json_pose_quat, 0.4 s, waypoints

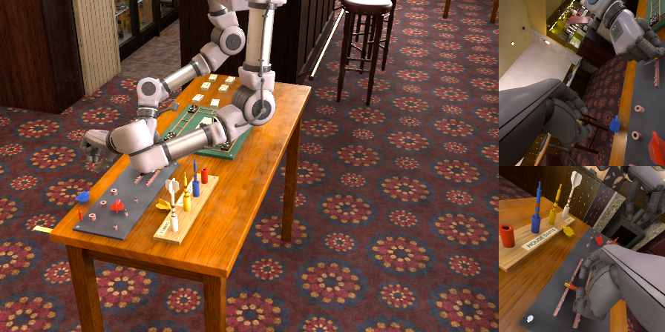R 261 -34 34, -11 8 -99, 64 77 -1, 6, tips 15 31 108, 22 62 110, 5 43 74, -11 40 66, -27 38 60. L 452 93 149, 42 -26 -87, -7 95 -31, 21, tips 15 -29 124, 22 -65 126, 5 -65 125, -11 -40 66, -27 -38 59. Base. Camera 655 1425 940, -38 -76 -52, -90 43 2
{"right": {"position": [0.261, -0.034, 0.034], "rotation": [0.065, -0.338, -0.939, -0.017], "gripper": 0.006, "thumb": [0.015, 0.031, 0.108], "index": [0.022, 0.062, 0.110], "middle": [0.005, 0.043, 0.074], "ring": [-0.011, 0.040, 0.066], "little": [-0.027, 0.038, 0.060]}, "left": {"position": [0.452, 0.093, 0.149], "rotation": [0.205, -0.067, 0.965, -0.148], "gripper": 0.021, "thumb": [0.015, -0.029, 0.124], "index": [0.022, -0.065, 0.126], "middle": [0.005, -0.065, 0.125], "ring": [-0.011, -0.040, 0.066], "little": [-0.027, -0.038, 0.059]}, "base": [0.000, 0.000, 0.000]}

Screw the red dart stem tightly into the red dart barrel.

{"right": {"position": [0.261, -0.033, 0.034], "rotation": [0.065, -0.338, -0.939, -0.018], "gripper": 0.007, "thumb": [0.015, 0.031, 0.109], "ring": [-0.012, 0.040, 0.065], "little": [-0.027, 0.038, 0.059]}, "left": {"position": [0.503, 0.125, 0.099], "rotation": [0.049, -0.232, 0.969, -0.063], "ring": [-0.012, -0.041, 0.065]}}
